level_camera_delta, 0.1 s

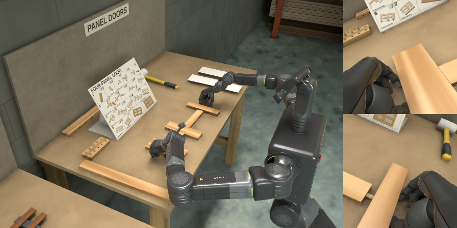R 212 1085 1664, -15 96 -26, -87 0 50, 17, tips 12 25 124, 14 70 125, 6 43 74, -10 40 67, -22 39 60. L -34 1084 1230, 14 95 27, 88 1 -47, 17, tips 12 -25 124, 14 -70 125, 6 -43 75, -10 -40 66, -21 -39 60. Base. Camera 1100, 1 57 82, 100 -1 0

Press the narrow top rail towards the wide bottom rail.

R490504483499499501501t503499500i501499500m500500501r500500499l500500500 L512502516501502499501t504500501i500500500m500500500r500500500l500500500 B500500500
